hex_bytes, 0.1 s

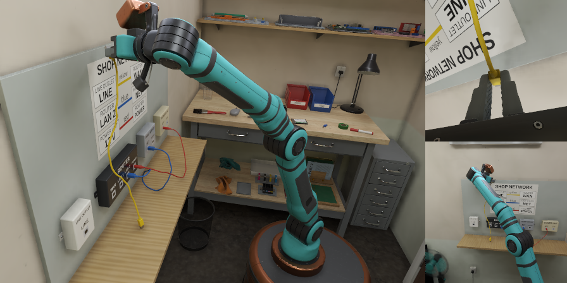R -240 155 778, -76 24 60, -64 -22 -73, 13. Camera 713, 3 44 90, 100 -7 0

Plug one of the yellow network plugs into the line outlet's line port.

8A782580177385B802FEF
